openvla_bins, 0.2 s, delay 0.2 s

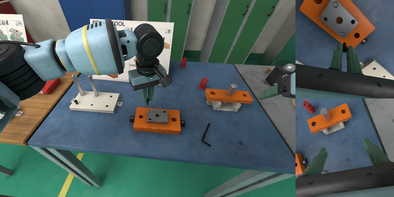R 368 -1 358, 14 21 97, 97 18 -17, 80. L -1 -2 487, 0 70 72, -92 28 -27, 11. Base. Head 7 46. Camera 457, 0 -70 -72

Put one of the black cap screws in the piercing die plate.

128 128 128 128 128 128 185 149 134 129 127 75 75 0 128 128 128 128 128
